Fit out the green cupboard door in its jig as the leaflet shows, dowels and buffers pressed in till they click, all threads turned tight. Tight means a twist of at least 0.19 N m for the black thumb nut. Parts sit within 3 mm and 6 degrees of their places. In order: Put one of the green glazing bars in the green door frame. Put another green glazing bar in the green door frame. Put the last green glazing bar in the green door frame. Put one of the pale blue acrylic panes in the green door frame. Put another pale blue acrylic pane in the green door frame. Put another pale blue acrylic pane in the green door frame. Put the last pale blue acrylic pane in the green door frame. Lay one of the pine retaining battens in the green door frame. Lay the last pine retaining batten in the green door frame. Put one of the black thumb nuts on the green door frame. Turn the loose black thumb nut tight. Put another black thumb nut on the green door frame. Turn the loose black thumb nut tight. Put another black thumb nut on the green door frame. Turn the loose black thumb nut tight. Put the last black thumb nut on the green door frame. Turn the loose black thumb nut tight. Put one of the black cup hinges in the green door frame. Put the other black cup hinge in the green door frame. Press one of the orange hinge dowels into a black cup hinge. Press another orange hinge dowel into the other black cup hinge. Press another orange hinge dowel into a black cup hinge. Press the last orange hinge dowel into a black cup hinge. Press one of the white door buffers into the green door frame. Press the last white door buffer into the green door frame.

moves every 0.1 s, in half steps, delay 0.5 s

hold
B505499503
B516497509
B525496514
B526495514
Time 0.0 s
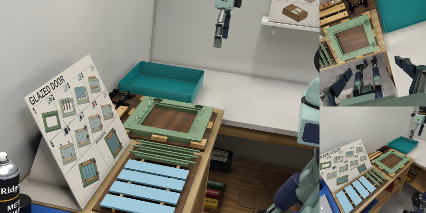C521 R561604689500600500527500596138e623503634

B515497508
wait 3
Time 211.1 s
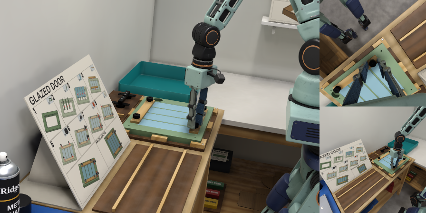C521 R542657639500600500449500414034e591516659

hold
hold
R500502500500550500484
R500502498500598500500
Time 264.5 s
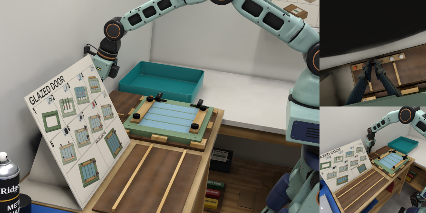C521 R455657658473596506523500597011e549550638

R593502541500494498500
R593502543500496498500
R593500543498496498500
R595500542500494498500
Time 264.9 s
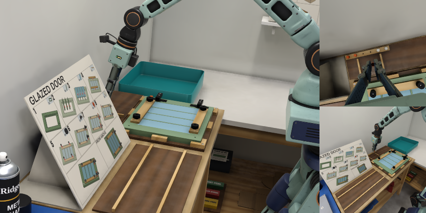C521 R471650665473596505519500598011e560535642

R593500543500494498500
R593500541500496498500
R593500543500496500500
R595500542500494500500
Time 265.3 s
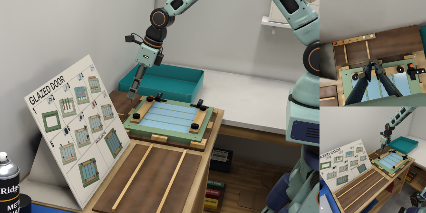C521 R492650674473596504516500599011e572525649

R593500543500494498500
R593502543500494498500
R589502539
R580506534498496498500
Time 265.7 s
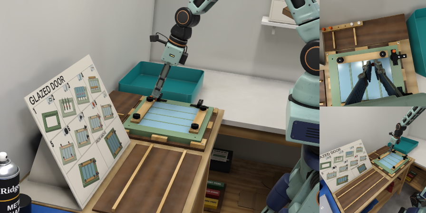C521 R513650683473596503512500599011e585518656

R554518524
R530530514500498498500
R511524506
R502510502
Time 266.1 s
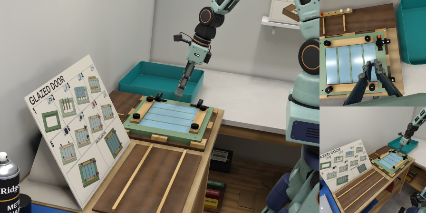C521 R534650693472596502507500600011e598514662

R500502500
hold
hold
R500500500
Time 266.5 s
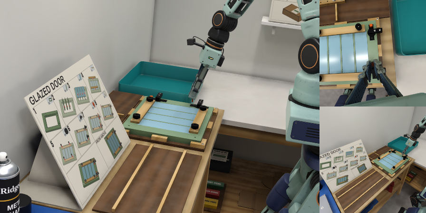C521 R544654697473596500505501600011e605515668

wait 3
R500506500
R500512498
R500514498
R500514500
R502514500
R502514498
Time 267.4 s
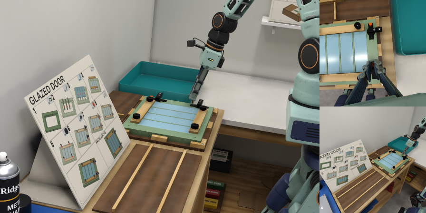C521 R544655697473596501505501600011e605515669

R502514498
hold
hold
R502514498
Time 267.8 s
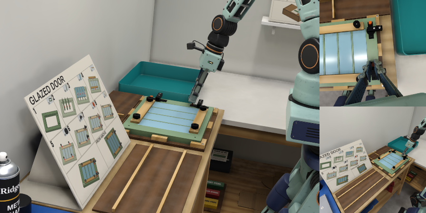C521 R544658697473596501505500600011e604516670

R504520497
R504524497
R503530495
R505534495
R505532495
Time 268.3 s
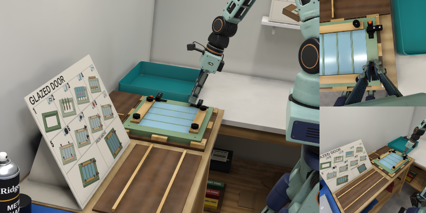C521 R544658697472596501505500600011e603517671

hold
hold
R504522497
R502514498
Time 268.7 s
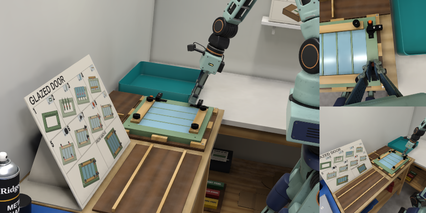C521 R545660697472596502505500600011e603518672

R500508498
R500504500
hold
R500504500
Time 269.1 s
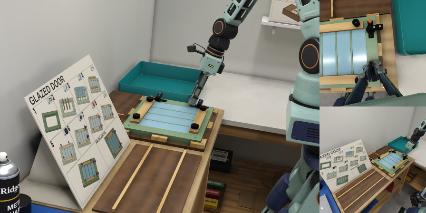C521 R545660697471596502505500600011e603518673

hold
hold
R500500500500500500500
hold
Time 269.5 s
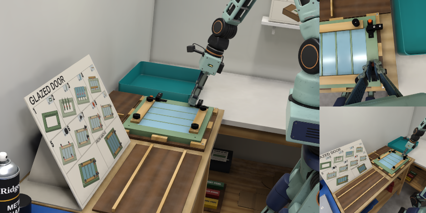C521 R544660697473596501505500600011e603518672

hold
hold
R500500500500500500510
R500500500500500500508
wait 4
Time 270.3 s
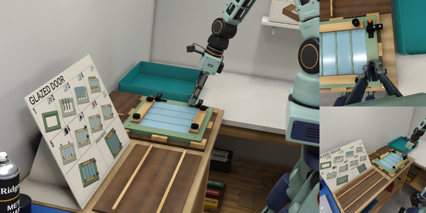C521 R544660697473596501505500600011e603518672

R500482500
R493466495
R462466479500502500500
R430480464500504500500
R412490455500504500500
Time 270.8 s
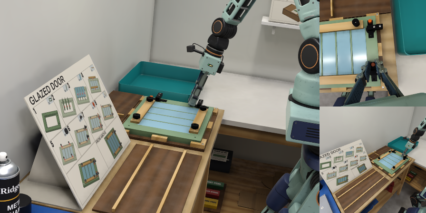C521 R544660697473596501505500600019e603518672

R410496451500504500500
R406500452500506500500
R408502451500506500500
R408500451500504502500
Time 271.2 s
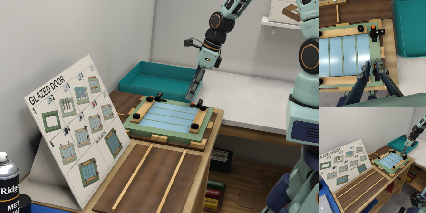C521 R539654694473596501506500600019e603515667

R408500451500504502500
R408500451500506502500
R408500451500506500500
R408498451500506500500
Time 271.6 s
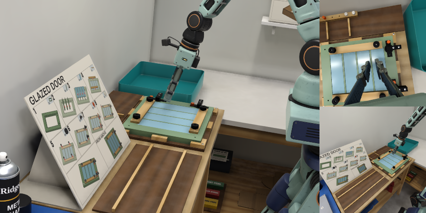C521 R519653684473596502510500599019e589517659

R408500451500504502500
R410500451500504502500
R408500451500506502500
R408500451500506502500
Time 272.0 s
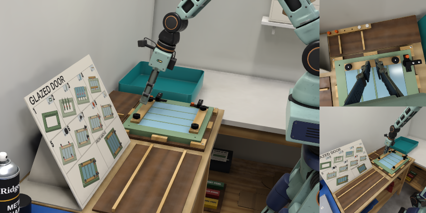C521 R498653673473596503514501599019e576522651

R408500451500504502500
R412502455500504502500
R421506457500504502500
R443516468500504502500
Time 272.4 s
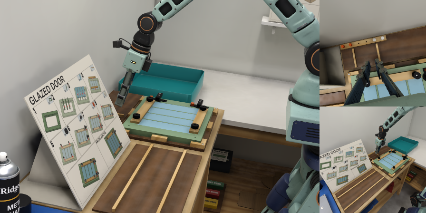C521 R478653662474596504518501598019e565530643

R467526483
R487522496
R496510499
hold
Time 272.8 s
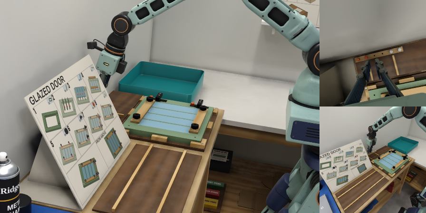C521 R458654652474596505522500598019e554542635

R500500500
hold
hold
R500502500
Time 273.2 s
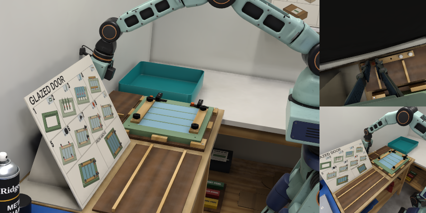C521 R452658649474596506523500597019e548551632

hold
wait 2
R500510500
R500520500
R500524500
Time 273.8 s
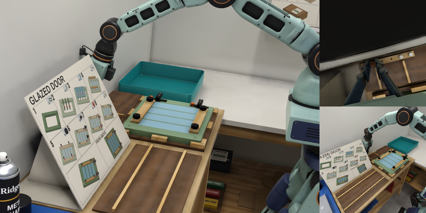C521 R452658649473596506523500597019e548551632

R500520500
R500512500
hold
hold
R500500500500500500481
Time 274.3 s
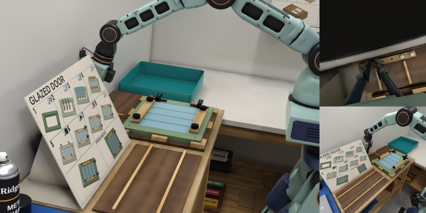C521 R452661649473596506523500597019e548552632

hold
hold
hold
hold
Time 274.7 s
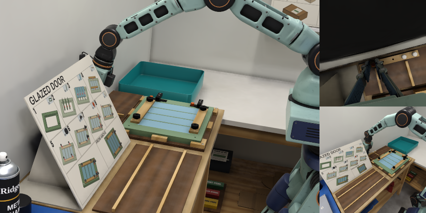C521 R452663648473596506523500597019e547554633

hold
hold
hold
R500480500
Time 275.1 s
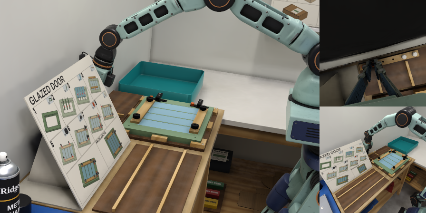C521 R452663648473596506523500597012e547554633

R502460502
R520442515
R539440532
R560456552
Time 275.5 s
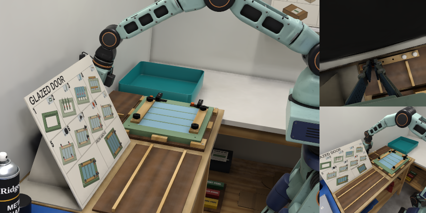C521 R452663649473596506523500597011e547554633

R574484562
R579498565
R579500565
R578500563
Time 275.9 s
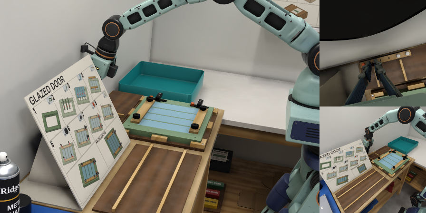C521 R455654651473596506523500597011e550548633

R579500565
R581500565
R581500565
R579500567
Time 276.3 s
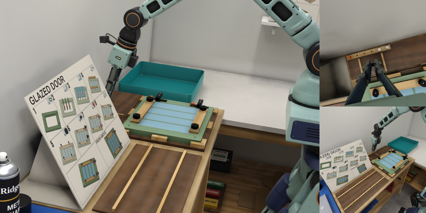C521 R471650664473596506523501597011e559535640

R579500567
R579500565
R579500565
R574502562
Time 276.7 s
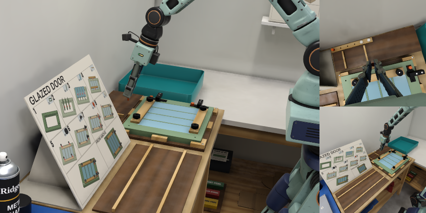C521 R489650678473596506523501597011e569527648

R567506555
R546520538
R525530520
R509524509
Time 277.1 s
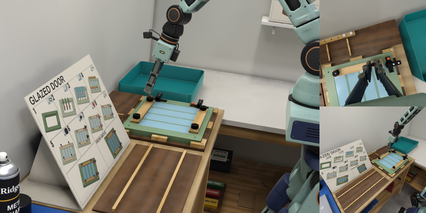C521 R506650693473596506523501597011e579522657

hold
R500502500
hold
hold
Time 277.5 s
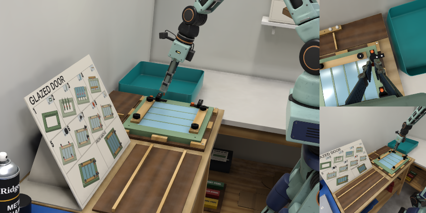C521 R519653703473596505523501597011e587521665

hold
hold
hold
hold
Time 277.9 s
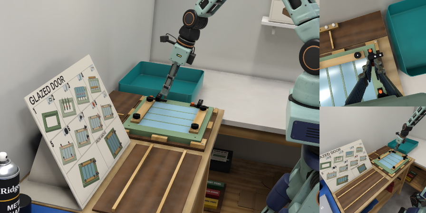C521 R519655703473596506523501597011e587522666

R500506500
R500514500
R500516500
R502516498
R502514500
R502518500
hold
R502516500
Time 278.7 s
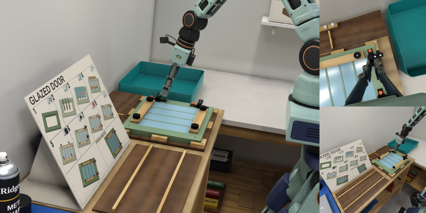C521 R519657704473596506523501597011e586523667

hold
hold
R504518499
R504524497
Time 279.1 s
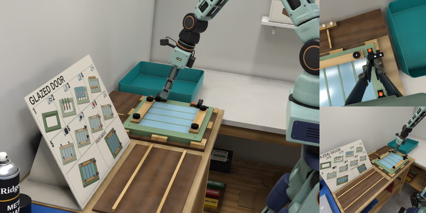C521 R519658703472596506523501597011e585524668

R506530497
R506536497
R506540497
R508546497
hold
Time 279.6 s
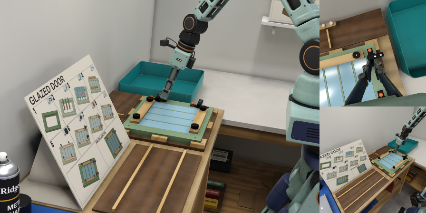C521 R519659703472596506523500597011e585524668

R508534497
R506524497
R502514498
R502508498
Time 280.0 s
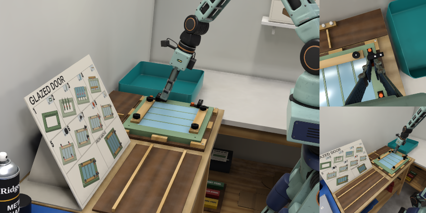C521 R519660703471596507523500597011e585524669

R500502500
hold
hold
R500502500500500500510
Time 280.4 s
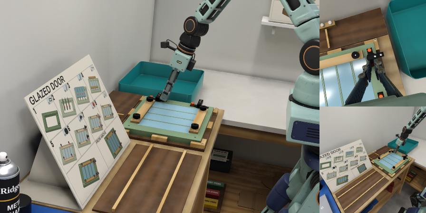C521 R519660703471596507523500597011e585525669

R500502500500500500508
hold
hold
hold
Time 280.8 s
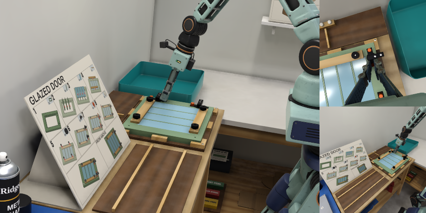C521 R519660703473596506523500597011e585525669

hold
R498480498
R493462495500498500497
R471464472500490502500
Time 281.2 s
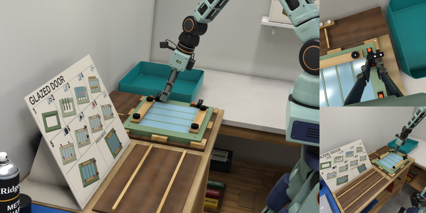C521 R519660703473596506523501597019e585525669

R444478448500484502500
R425490434500480502500
R422498429500478502500
R422500429500476502500
R422500429500476502500
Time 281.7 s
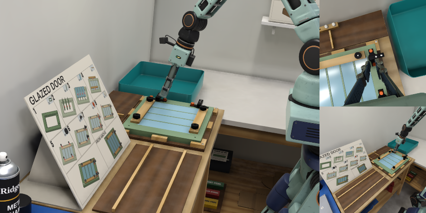C521 R518655702472596506521500598019e586523667

R424500428500478502500
R424502428500478502500
R425500430499478504500
R422500429499476504500
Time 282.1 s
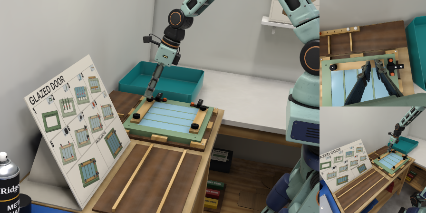C521 R502653688471596501506501600016e581524662

R422500429498478502500
R422500429500478502500
R424500428501478504500
R427502430499478504500
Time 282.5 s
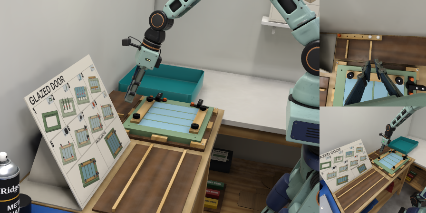C521 R485653672470595496488500599016e572528657

R429502434499478504500
R434506439499480504500
R453518457498488502500
R476530477500494502500
